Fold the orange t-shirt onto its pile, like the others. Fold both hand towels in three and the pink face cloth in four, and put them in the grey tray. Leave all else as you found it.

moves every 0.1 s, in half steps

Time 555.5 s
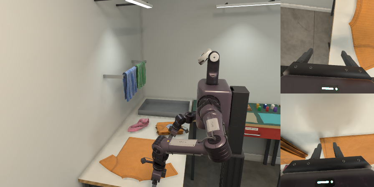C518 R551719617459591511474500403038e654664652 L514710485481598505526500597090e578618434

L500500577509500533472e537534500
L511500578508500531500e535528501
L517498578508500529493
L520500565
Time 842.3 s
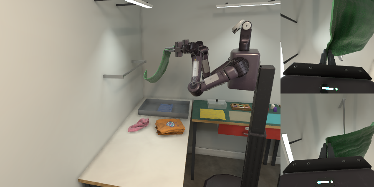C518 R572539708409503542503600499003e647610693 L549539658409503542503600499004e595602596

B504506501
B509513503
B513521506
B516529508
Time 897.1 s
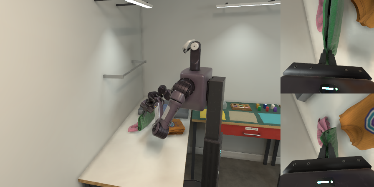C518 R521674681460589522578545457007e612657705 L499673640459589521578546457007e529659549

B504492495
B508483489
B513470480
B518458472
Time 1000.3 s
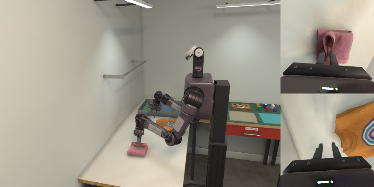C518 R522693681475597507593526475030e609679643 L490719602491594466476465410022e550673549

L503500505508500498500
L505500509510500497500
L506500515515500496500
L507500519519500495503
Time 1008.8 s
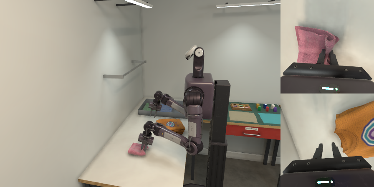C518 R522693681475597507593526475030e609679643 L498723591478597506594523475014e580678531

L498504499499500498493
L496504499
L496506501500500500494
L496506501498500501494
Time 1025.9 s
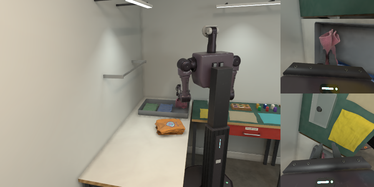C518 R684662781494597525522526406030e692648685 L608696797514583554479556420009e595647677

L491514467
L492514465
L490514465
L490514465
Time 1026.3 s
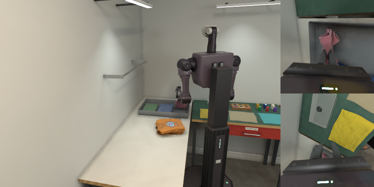C518 R684662781494597525522526406030e692648686 L606700789514583554479556420009e594648670

L491514467500500500500
L493516468e505502477
L491516467498500500500
L492516465
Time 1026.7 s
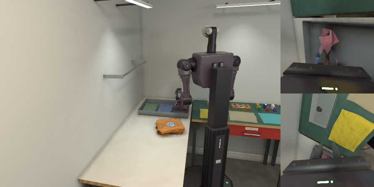C518 R684662781494597525522526406030e692648686 L604704782514584553479555419009e594648664

L492516465498500501500
L491518467
L491518469
L491520467498502500500
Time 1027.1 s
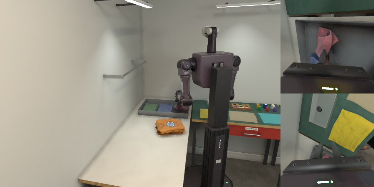C518 R684662781494597525522526406030e692648686 L602708775514584552479554418009e593648658

L493520470498502501500
L493520470498500501500
L493520470
L493522470498500500500e504496484
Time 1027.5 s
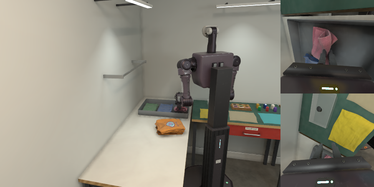C518 R684662781494597525522526406030e692648686 L601712770513585550479552417009e592647653

L492524471498500501500e503496486
L494524472498500501500
L495520476
L495512485
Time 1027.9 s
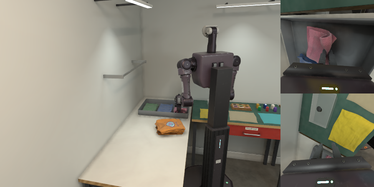C518 R684662781494597525522526406030e692648686 L600718764513586549479551417009e592646650

L498506491
L499502496
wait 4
L500498498
hold
hold
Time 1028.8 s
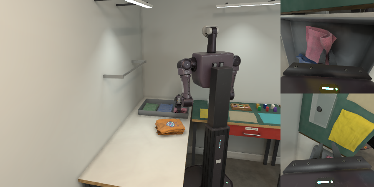C518 R684662781494597525522526406030e692648686 L599718763513586549479551417009e592646649

L502492500496502501500
L503484505489502504500
L504472509486500505500
L504466509485500505500
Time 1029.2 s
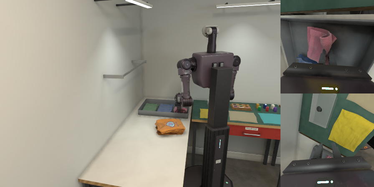C518 R684662781494597525522526406030e692648686 L600715765511589543477545414009e592647652

L503462507483500504500
L503462505483502504500
L501460502482502506500
L500460500480500506500
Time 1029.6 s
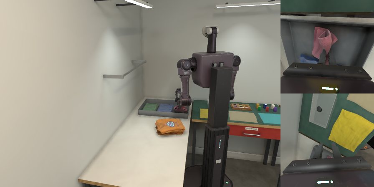C518 R684662781494597525522526406030e692648686 L600707766508595531475532409009e591648659

L499460498480500506500
L499460498481500504500
L501460496481500504500
L499460494480500506500
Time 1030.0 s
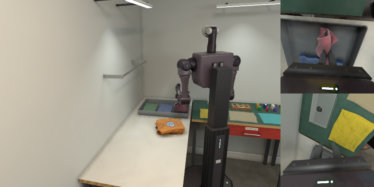C518 R684662781494597525522526406030e692648686 L600698766505598517474518405009e591648666

L497458493482500506500
L497460493483500504500
L500468492485500503500
L499476494489500504500
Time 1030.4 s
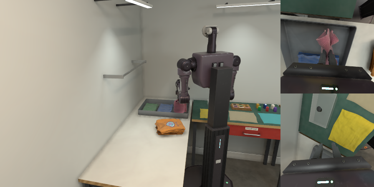C518 R684662781494597525522526406030e692648686 L600690765502600505474505404009e591648673

L499486496
hold
hold
hold
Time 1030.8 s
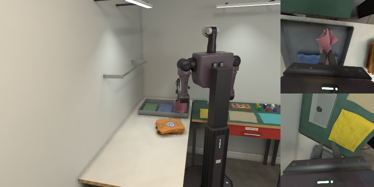C518 R684662781494597525522526406030e692648686 L600688765500600503474503403009e591647674

hold
hold
L499500498
hold
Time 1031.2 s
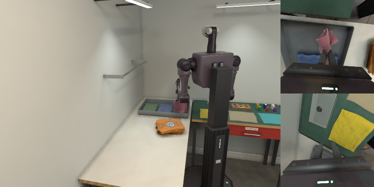C518 R684662781494597525522526406030e692648686 L600688765500600503474503403009e591647674

hold
hold
hold
hold
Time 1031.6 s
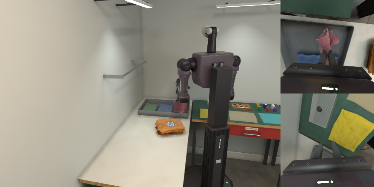C518 R684662781494597525522526406030e692648686 L600688765500600503474503403009e591647674

hold
hold
hold
hold
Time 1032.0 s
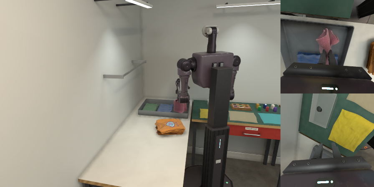C518 R684662781494597525522526406030e692648686 L600688765500600503474503403009e591647674

hold
hold
hold
hold
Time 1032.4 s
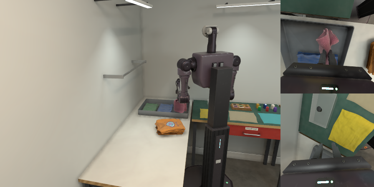C518 R684662781494597525522526406030e692648686 L600688765500600503474503403009e591647674

hold
hold
hold
hold
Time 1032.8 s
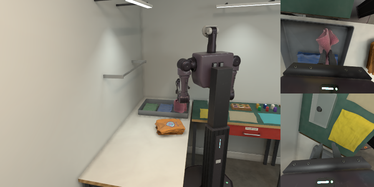C518 R684662781494597525522526406030e692648686 L600688765500600503474503403009e591647674

hold
hold
hold
L502506500498500500500
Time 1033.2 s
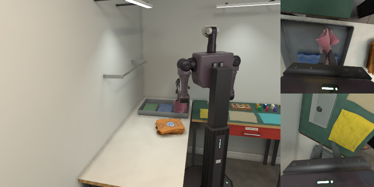C518 R684662781494597525522526406030e692648686 L600688765500600503474503403009e591647674

L501512504
L502518509498500501500
L503520513496500501500
L505522515
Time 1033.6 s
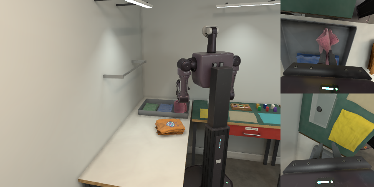C518 R684662781494597525522526406030e692648686 L600692767500600500474501403009e591647677

L506522518498500501500
L506520520498500501500
L506518520496500501500
L506518520
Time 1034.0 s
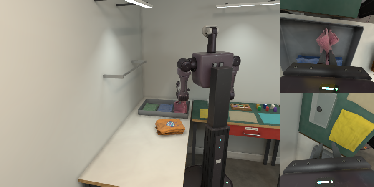C518 R684662781494597525522526406030e692648686 L602697772499600498474498403009e591646683

L507518522498500500500
L506518520498500500500
L506518520498500501500
L506518520498500501500
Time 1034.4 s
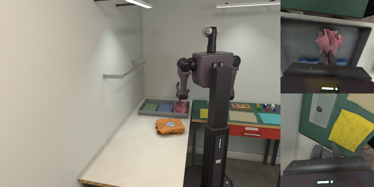C518 R684662781494597525522526406030e692648685 L603702777499600496474496403009e591644689

L506518520498500501500
L506518520496500501500
L506518520
L504518519
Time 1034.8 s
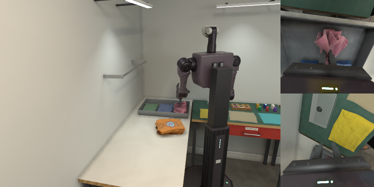C518 R684662781494597525522526406030e692648685 L604706782498600494474494404009e592641696

L506520518498500500500
L506520518
L504520517498500501500
L504520517
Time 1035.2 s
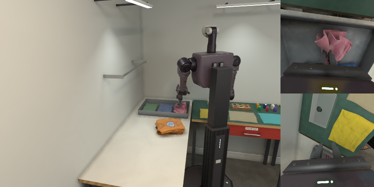C518 R684662781494597525522526406030e692648685 L606711786498600493474493404009e593638703

L504520517498500501500
L505520515
L505520515498500500500
L503518513496500499500
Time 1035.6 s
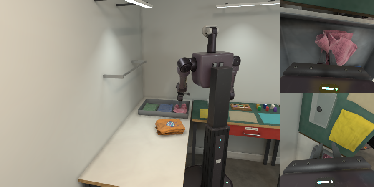C518 R684662781494597525522526406030e692648685 L607717791498600491474491404009e594632711

L502510509
L500504500
L501500496
hold
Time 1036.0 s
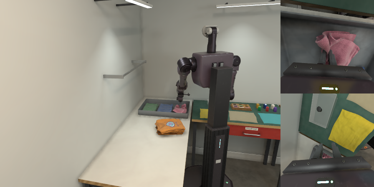C518 R684662781494597525522526406030e692648685 L607718792498599490474490404009e595629715

hold
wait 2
L499498496
hold
hold
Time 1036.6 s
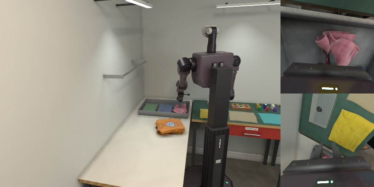C518 R684662781494597525522526406030e692648685 L607718792498599490474490404009e595629715

L499496496
L499498498
L500502500502500500500
L501502502504498501510
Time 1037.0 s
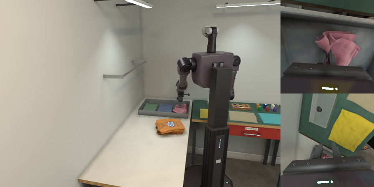C518 R684662781494597525522526406030e692648685 L607719793498600491475491404009e595629715

L500502500504498501500
L500500500504500499508
L500498502504500499500
L499498504504500499515
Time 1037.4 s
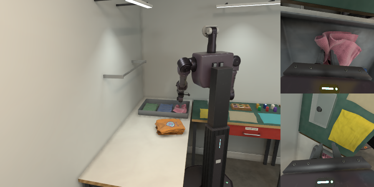C518 R684662781494597525522526406030e692648685 L608719794498600494475494403019e595629714

L501498504504500499500
L503498507504500499511
L503498513507500497500
L504496519509500498500
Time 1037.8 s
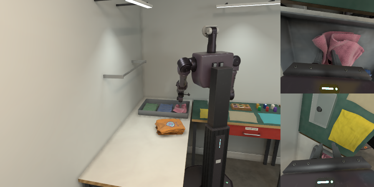C518 R684662781494597525522526406030e692648685 L608719797499600498475498403028e595629715

L504496526509500498497
L504494528511500496500
L503486523513500497500
L499480514513500497500
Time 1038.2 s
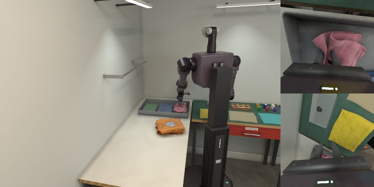C518 R685662781494597525522526406030e692648685 L609718803501600505475505403026e595627717

L497472505511500496504
L498466500509500498500
L496466499509500498500
L495468497507498497506
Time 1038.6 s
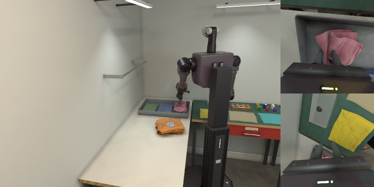C518 R684662781494597525522526406030e692648685 L609711804503599513475514404032e594633710

L494468492506496499500
L492470490506496499500
L489472487504496499500
L489472485504496499500
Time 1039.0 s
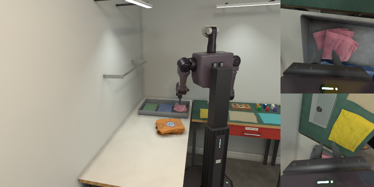C518 R684662781494597525522526406030e692648685 L607705802503598517478517404032e592637704

L490474483504496499500
L488474483504496499503
L488474483504496499500
L488474483504496499504
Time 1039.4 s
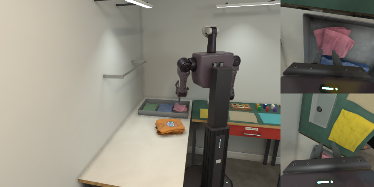C518 R684662781494597525522526406030e692648685 L605698798504598521481522404032e591641697

L488474483504496499500
L487478485
L491484488502498499500
L496490491
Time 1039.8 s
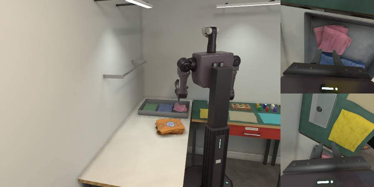C518 R684662781494597525522526406030e692648685 L603694796504597524484524404036e591643693

L499494496
hold
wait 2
B500500501
B500500510
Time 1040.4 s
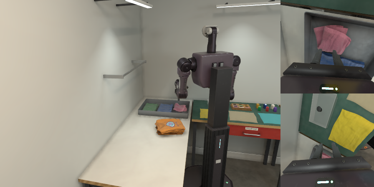C518 R684662781494597525523526406030e692648686 L602694796504597523484524404036e591643692

L499498498 B500500526
B500500542
B500500555
B500500562
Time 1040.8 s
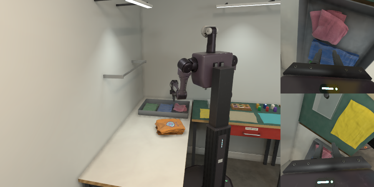C518 R667662785491597524536526410030e689648691 L584694788500597524498524403036e587643686

B500500563
B500500559
B500500550
B500500535
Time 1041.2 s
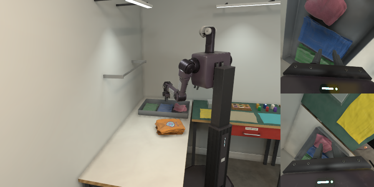C518 R645662787487597522550526418030e683648698 L563694775497597524514524404036e584643674

B500500518
hold
hold
hold
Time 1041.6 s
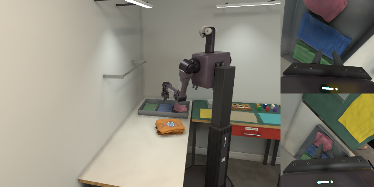C518 R643662787487597522552526418030e682648699 L561694774496597524516524404036e584643672

hold
hold
R496502500501492498500 L497496493
R493508503501484498500 L495494490500498500500
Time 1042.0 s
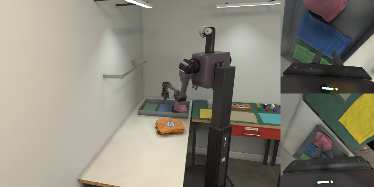C518 R643663787486597522555526421030e682648699 L561694773496597523516524404036e584643672

R490512505500476496500 L492492486502496501500
R486514508502468494500 L492492483502494501500
R486516508502466494500 L490492482500494500500
R486518508502466494500 L488490481500494500497
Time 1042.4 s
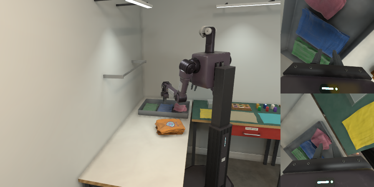C518 R640666789486597519571523434030e678647700 L559692771495597524519524405036e584644669

R486516508502464494500 L488490481502496501497
R487516509500464496500 L488490481503496499500
R487518509500466496500 L488490481501494498500
R486518508502466494503 L490490482500494500500
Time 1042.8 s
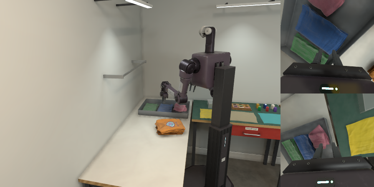C518 R637671791485598515589520459030e673647703 L556690766494597525524525406033e584645666

R487516509502466494500 L490490482502494501500
R489516507502466494500 L489490479502494501500
R490518505502466494500 L489490479
R489518507502466494500 L488490481500496500500
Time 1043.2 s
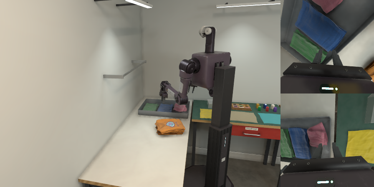C518 R634675793486598512598515484033e671647706 L553688762493596525527526407033e585646663

R489516507500466496500 L488490481500494500500
R489516507500466496500 L488490481502494501497
R490518505502466494500 L489490479502494501500
R491516506502466494500 L489490479502494501500
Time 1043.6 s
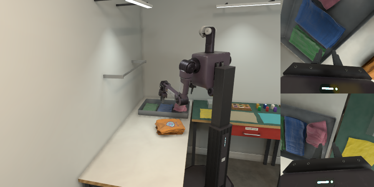C518 R631679795488599509599511511033e670646710 L551686758491596526531527409030e585647660

R491516506502464494500 L488490478500494500500
R490518505502464494500 L488490478500494500500
R489520507500466496500 L488488478502494501500
R489522507500466496500 L487490475502494501500
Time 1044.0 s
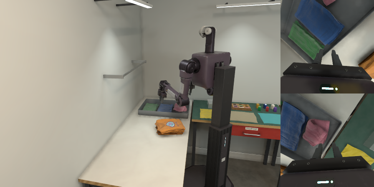C518 R629684797490599506593507537033e669646714 L548684754490596526535528411030e586647656

R490520505502466494500 L485488474502494501500
R490522505502466494500 L485488474500492500500
R490522505502466497500 L485488474500492500500
R490522505500466496500 L484488476502492501500
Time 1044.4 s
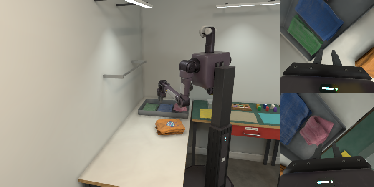C518 R626688799493600505582503558033e670645719 L545682749488596526540529413030e587648653

R490520505502466494500 L485488474502492501500
R491520506502466494503 L487488473502492501500
R492522505502466494500e503490540 L485488474500492500500
R490520505500464496500e503488544 L487488473500494500500
